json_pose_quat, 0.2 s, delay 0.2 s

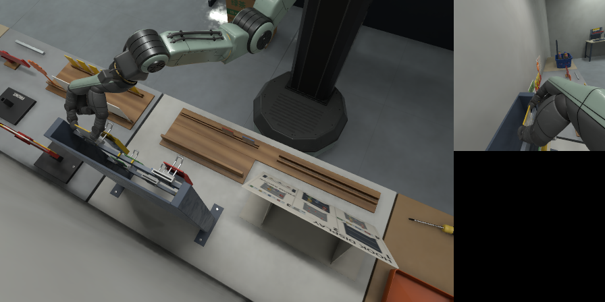R 908 -296 422, 75 3 -67, 5 -100 2, 28, tips 20 24 149, 20 87 150, 8 54 75, -13 52 68. Base. Camera 972 217 997, -30 -28 -91, -53 85 -8
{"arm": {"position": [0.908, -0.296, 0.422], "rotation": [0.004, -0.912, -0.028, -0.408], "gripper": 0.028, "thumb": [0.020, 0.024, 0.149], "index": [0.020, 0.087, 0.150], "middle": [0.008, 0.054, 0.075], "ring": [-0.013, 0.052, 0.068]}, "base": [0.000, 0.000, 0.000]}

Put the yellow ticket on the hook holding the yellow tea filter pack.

{"arm": {"position": [0.915, -0.295, 0.421], "rotation": [-0.001, -0.949, -0.031, -0.313], "gripper": 0.013, "thumb": [0.021, 0.036, 0.147], "index": [0.021, 0.075, 0.148]}}
